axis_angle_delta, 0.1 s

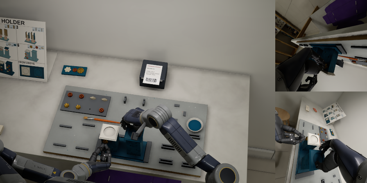R 510 -48 185, 1 1 -100, 51 86 1, 40, tips 16 22 124, 24 82 126, 6 73 125, -10 40 66, -21 39 59. L 452 65 119, 100 -4 2, 2 72 69, 0, tips 15 -43 124, 24 -49 125, 6 -51 124, -10 -43 56, -22 -41 51. Base. Camera -311 -239 1621, 57 12 -81, 18 -98 -2

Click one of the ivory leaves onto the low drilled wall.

right position: -0.2 -0.4 -0.9; rotation: -0.79 0.58 0.18 0.7; gripper: 6.1; thumb: -0.4 -2.2 0.0; index: -0.1 -0.6 -0.1; middle: 0.1 0.4 0.1; ring: 0.0 0.0 0.0; little: 0.0 0.0 0.0
left position: -1.3 0.0 0.0; rotation: 0.85 -0.37 0.36 0.1; gripper: 0.0; thumb: 0.2 -1.3 -0.5; index: -0.2 0.6 -0.2; middle: -0.1 0.4 -0.2; ring: -0.1 0.1 0.0; little: 0.1 0.1 0.1
base: 0.0 0.0 0.0
